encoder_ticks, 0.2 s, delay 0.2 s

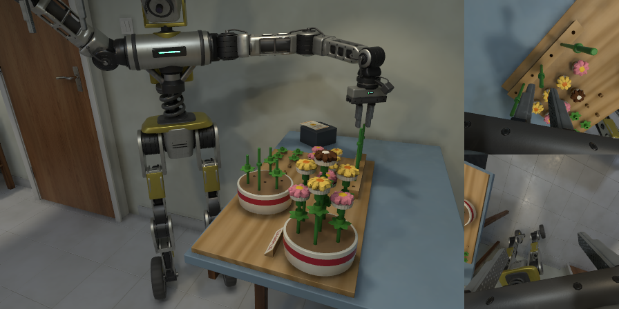R joints -25 141 52 80 -46 108 -149, 401 -268 552, 0 0 -100, 0 -100 0, 110. L joints 95 76 -102 63 -86 85 -19, 417 590 214, 0 0 -100, -10 -99 0, 22. Torso joints 471. Base. Camera 1354 -16 572, -90 16 -40, 19 98 -4
1763,3653,2641,2959,1525,3275,358,110,3128,2909,892,2764,1074,3010,1832,22,471,0,0,2048

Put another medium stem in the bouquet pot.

1763,3653,2641,2959,1525,3275,358,110,3118,2908,889,2763,1076,2997,1832,22,472,0,0,2048
